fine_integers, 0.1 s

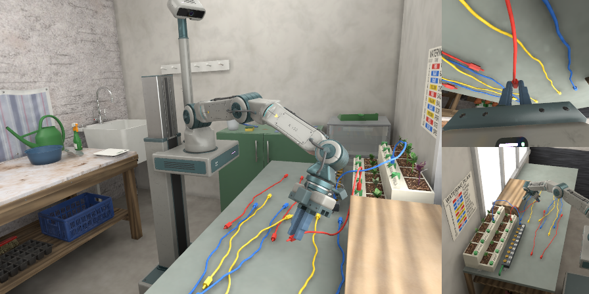R 592 -469 71, -33 -41 -85, 78 -63 0, 13. Base. Camera 718 -1151 472, -42 88 -23, 91 42 -6
59171,-46861,7116,25334,12127,-7297,1309,0,0,0

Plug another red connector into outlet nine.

59427,-43083,8095,26983,11439,-5643,0,0,1,1
